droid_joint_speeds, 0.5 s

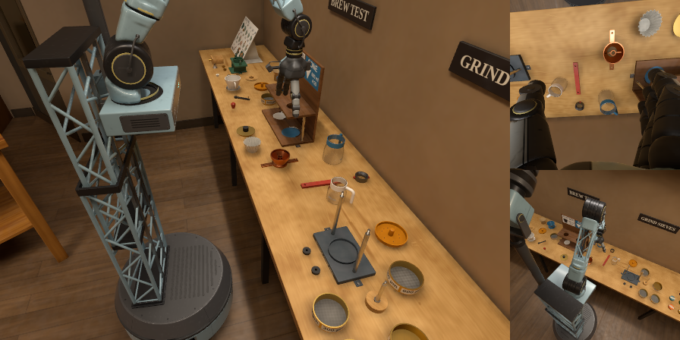R joints -11 28 3 120 -2 32 -75, 598 125 1179, 0 0 -100, 0 100 0, 152, tips 0 -92 176, 30 90 178, 0 90 178, -30 90 178. Torso joints 766. Base. Camera 315 -964 1738, 10 77 -63, 99 -13 0

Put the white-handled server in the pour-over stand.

[0.00, -0.01, 0.00, 0.00, 0.00, 0.01, 0.00, 0.00, 0.000, 0.000, 0.000, 0.000, 0.000, 0.000, 0.000, 0.000, 0.000, 0.000, 0.000, 0.000, -0.090, 0.000, 0.000, 0.000]
